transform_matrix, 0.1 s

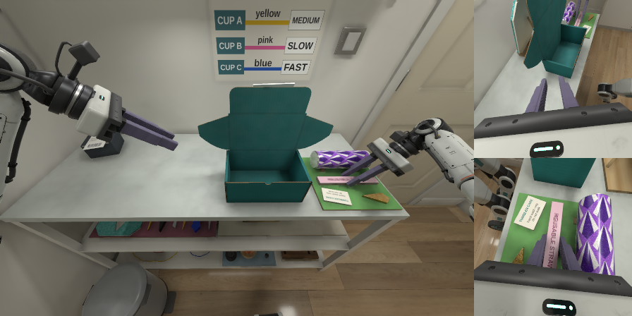R 509 -461 27, 4 56 -83, 100 -7 0, 31. L 494 142 254, 27 -62 -73, -91 -41 0, 30. Base. Head -4 43. Camera 153 -6 499, 73 -6 -68, -8 -100 0
right matrix: 0.054 0.998 0.037 0.509 0.828 -0.066 0.557 -0.461 0.559 0.000 -0.829 0.027; gripper: 0.031
left matrix: 0.300 -0.914 0.274 0.494 -0.667 -0.407 -0.624 0.142 0.681 0.004 -0.732 0.254; gripper: 0.030
base: 0.000 0.000 0.000
head: -0.076 0.749

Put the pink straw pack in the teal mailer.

right matrix: 0.055 0.998 0.038 0.509 0.827 -0.066 0.558 -0.461 0.559 0.001 -0.829 0.036; gripper: 0.029
head: -0.079 0.748
